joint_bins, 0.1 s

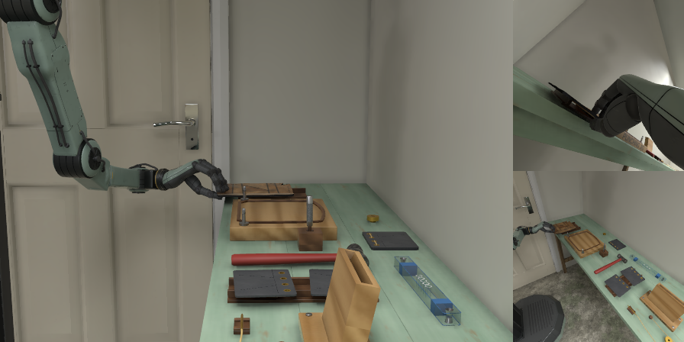R joints -79 18 59 -94 -95 102, 425 431 843, 82 -21 -53, 52 -13 85, 9, tips 20 41 149, 27 70 151, 5 69 150, -16 72 145. Torso joints 634. Base. Camera 743 -1390 1210, -11 98 -16, 99 12 0

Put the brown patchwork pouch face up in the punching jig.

128 128 128 128 128 128 14 128 124 128 128 128 128 128 127 128 128 127 128 128 128 128 128
